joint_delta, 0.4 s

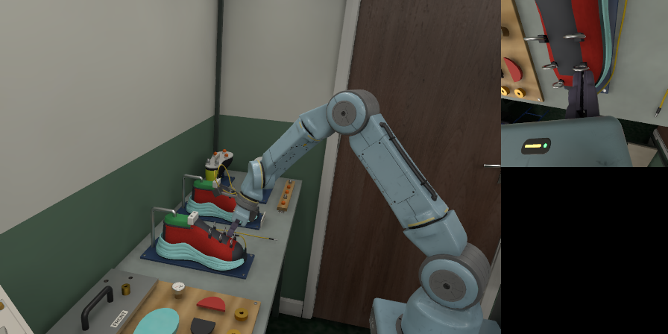R joints 28 38 3 101 28 38 106, 596 -185 95, 36 23 -91, 17 -97 -17, 2. Torso joints 505. Camera 367 722 630, 19 -92 -33, -97 -22 7

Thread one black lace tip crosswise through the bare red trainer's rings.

R689504745602768231327498
